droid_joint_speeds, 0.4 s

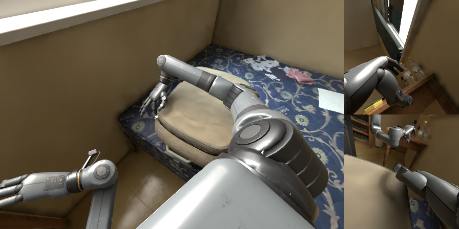R joints 34 58 -27 83 106 -93 -62, 519 -295 200, -26 3 -96, 3 100 2, 15, tips 76 85 67, 27 80 125, 6 153 101, -22 144 97. L joints -6 6 -35 104 -100 -103 85, 427 242 296, 32 83 -45, -10 -45 -89, 73, tips 17 -2 123, 28 -91 125, 6 -91 125, -17 -91 121. Torso joints 472. Base. Head -38 50. Camera 111 -48 722, 51 -40 -77, -62 -79 0

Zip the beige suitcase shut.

[-0.40, 0.27, 0.13, 0.59, 0.12, 0.26, 0.10, 0.84, 0.000, 0.000, 0.000, 0.000, 0.000, 0.000, 0.000, 0.000, 0.000, 0.000, 0.000, 0.000, 0.00, 0.00, 0.00, 0.00, 0.00, 0.00, 0.00, 0.24, 0.000, 0.000, 0.000, 0.000, 0.000, 0.000, 0.000, 0.000, 0.000, 0.000, 0.000, 0.000, 0.001, 0.000, 0.000, 0.003, 0.00, 0.00]
